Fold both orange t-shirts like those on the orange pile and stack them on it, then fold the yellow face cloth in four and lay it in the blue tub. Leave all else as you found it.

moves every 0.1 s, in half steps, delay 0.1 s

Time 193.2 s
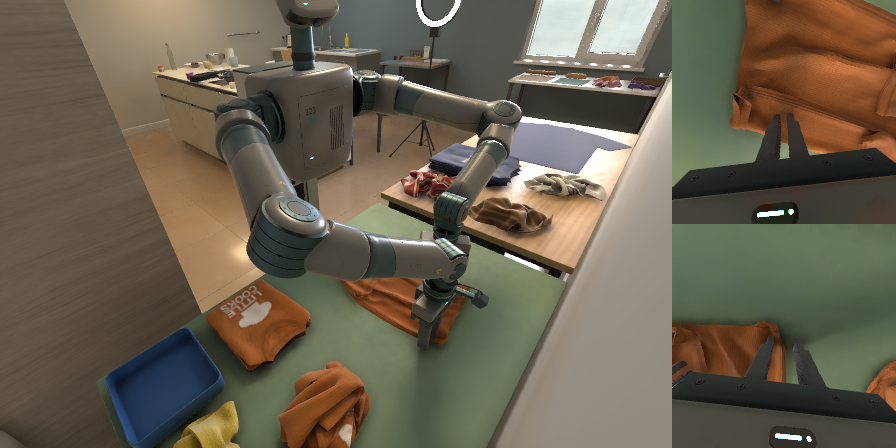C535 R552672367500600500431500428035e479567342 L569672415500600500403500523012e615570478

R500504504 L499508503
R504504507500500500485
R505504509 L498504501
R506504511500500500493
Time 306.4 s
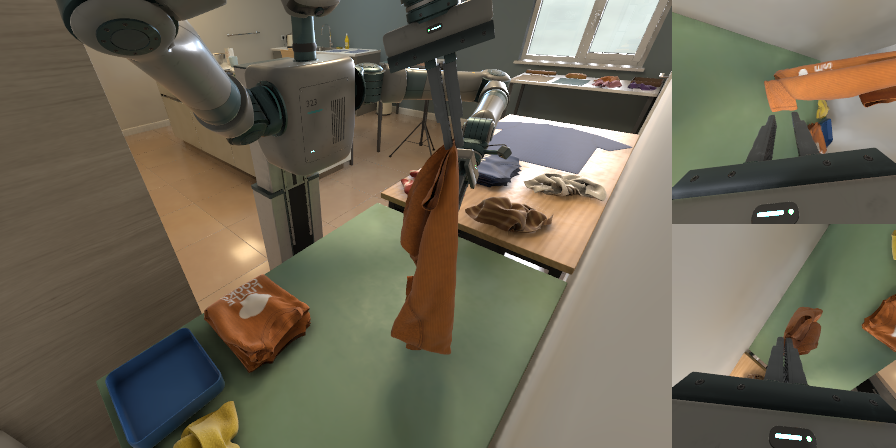C535 R545543364530595492408531526003e443492350 L567613414461563433455423454029e629558535

hold
hold
hold
hold
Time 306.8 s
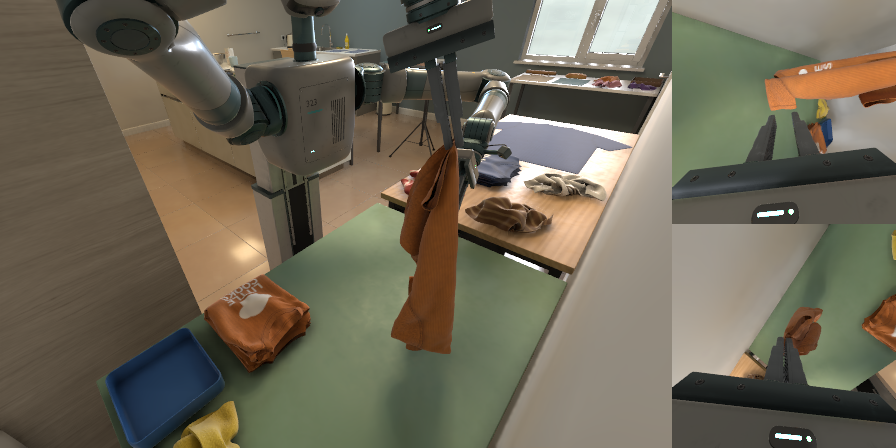C535 R545543364530595492408531526003e443492350 L567613414461563433455423454029e629558535

hold
hold
hold
hold
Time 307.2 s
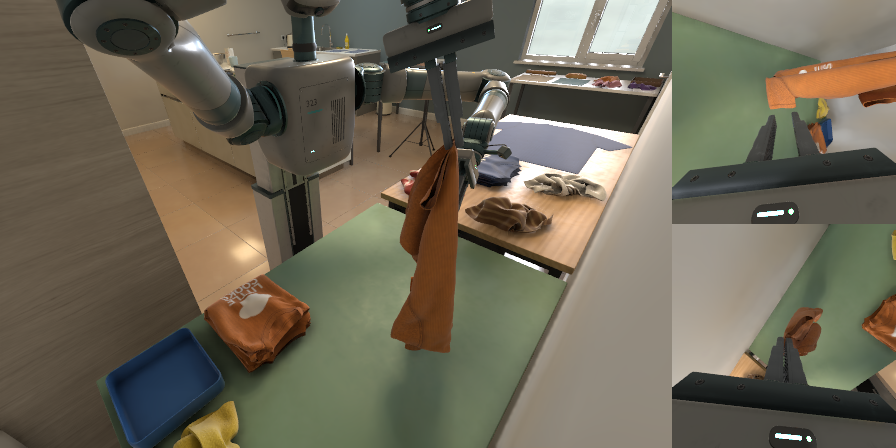C535 R545543364530595492408531526003e443492350 L567613414461563433455423454029e629558535

hold
hold
hold
hold
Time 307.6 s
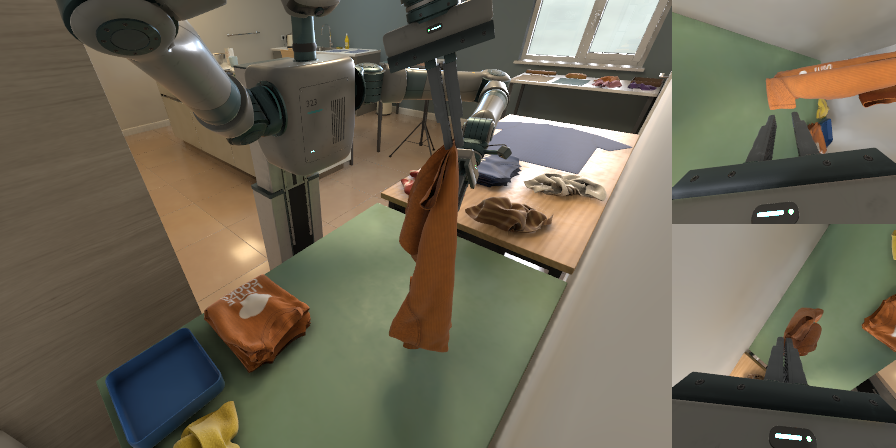C535 R545543364530595492408531526003e443492350 L567613414461563433455423454029e629558535

hold
hold
hold
hold
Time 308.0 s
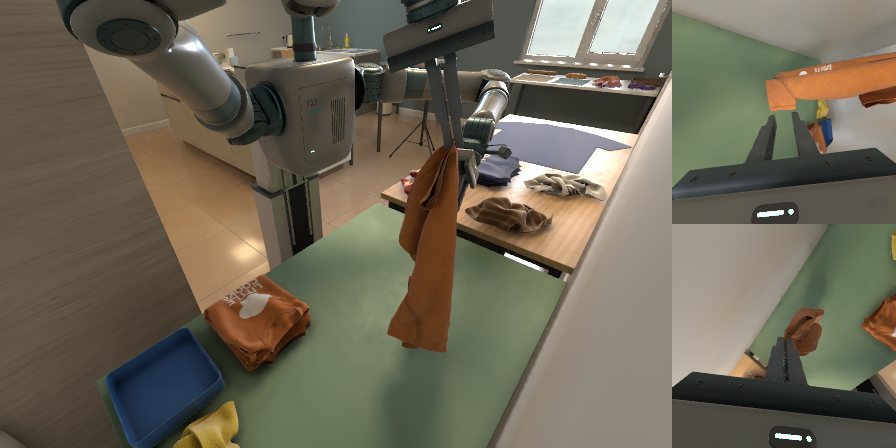C535 R545543364530595492408531526003e443492350 L567613414461563433455423454029e629558535

hold
hold
hold
hold
hold
